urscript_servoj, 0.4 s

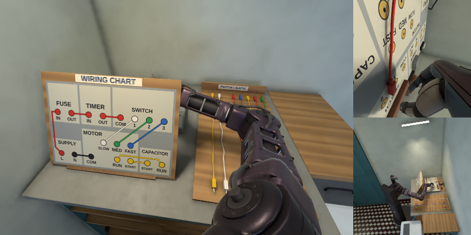R joints 35 66 -33 100 22 -55 -10, 566 -451 75, 34 -74 -58, 91 42 -1, 12, tips 12 23 105, 13 57 105, 5 37 62, -8 34 55, -18 33 50. Torso joints 576. Base. Head -45 42. Camera 110 -62 484, 52 -52 -67, -71 -71 0
servoj([0.6154, 1.1551, -0.5847, 1.7381, 0.3920, -0.9638, -0.1675])
rq_move(219)
set_thumb([0.012, 0.023, 0.105])
set_index([0.013, 0.057, 0.105])
set_middle([0.005, 0.037, 0.062])
set_ring([-0.008, 0.034, 0.055])
set_little([-0.018, 0.033, 0.050])
set_torso([0.576])
set_base([0.000, 0.000, 0.0000])
set_head([-0.7856, 0.7337])

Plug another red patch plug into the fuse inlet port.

servoj([0.5707, 1.1433, -0.5846, 1.7728, 0.3269, -0.9726, -0.1126])
rq_move(218)
set_index([0.013, 0.057, 0.106])
set_ring([-0.009, 0.034, 0.055])
set_little([-0.017, 0.033, 0.050])
set_base([0.000, 0.000, 0.0001])
set_head([-0.7881, 0.7337])
